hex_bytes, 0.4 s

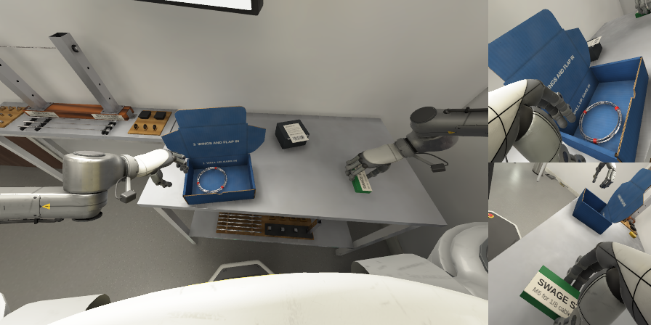R 435 547 346, -1 100 0, -100 -1 4, 45, tips 13 18 134, 25 80 136, 6 79 135, -11 79 131. L -225 481 304, 12 99 12, -58 17 -80, 48, tips 13 -18 134, 25 -83 135, 7 -83 135, -11 -84 132. Base. Head -6 53. Camera 1398, 0 80 60, 100 0 0

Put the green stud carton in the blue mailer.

82D9855CA8188037F2B448008008008008008008008008008008008008078037FB80080080089E800800800800800800800800800800800800800800800800800
